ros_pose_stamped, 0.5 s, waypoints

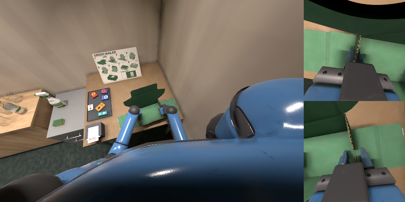R 443 -222 35, 53 6 -85, 10 -100 -1, 38. L 462 14 26, 30 2 -95, 6 -100 0, 6. Base. Camera 92 -19 869, 47 -15 -87, -30 -95 0
right_pose: {position: {x: 0.4434, y: -0.2219, z: 0.0349}, orientation: {x: -0.960, y: -0.046, z: -0.275, w: 0.016}}
right_gripper: {position: 0.0380}
left_pose: {position: {x: 0.4618, y: 0.0142, z: 0.0260}, orientation: {x: -0.988, y: -0.029, z: -0.150, w: 0.004}}
left_gripper: {position: 0.0064}
base: {forward: 0.0000, left: 0.0000, turn_left: 0.000}

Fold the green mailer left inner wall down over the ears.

right_pose: {position: {x: 0.4693, y: -0.2157, z: 0.0230}, orientation: {x: -0.960, y: -0.046, z: -0.275, w: 0.016}}
right_gripper: {position: 0.0000}
left_pose: {position: {x: 0.4600, y: 0.0144, z: 0.0191}, orientation: {x: -0.990, y: -0.027, z: -0.138, w: 0.005}}
left_gripper: {position: 0.0001}
base: {forward: 0.0000, left: -0.0001, turn_left: 0.000}
